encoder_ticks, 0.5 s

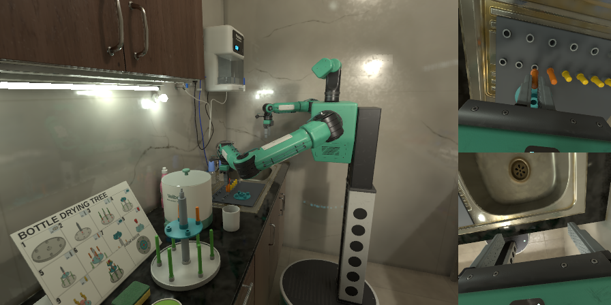R joints 125 79 -122 115 -83 89 -146, 477 -451 288, 0 1 -100, -1 -100 -1, 110. L joints 63 29 -76 90 67 -91 59, 609 121 88, 0 0 -100, 1 -100 0, 11. Torso joints 756. Base. Camera 120 1424 609, 33 -91 -23, -94 -34 -2
3466,2946,660,3351,1100,3061,391,110,2770,2378,1188,3076,2807,1017,2716,11,756,0,0,2048

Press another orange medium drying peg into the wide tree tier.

3466,2946,660,3352,1099,3060,392,110,2816,2512,1245,3213,2890,939,2729,0,757,0,0,2048
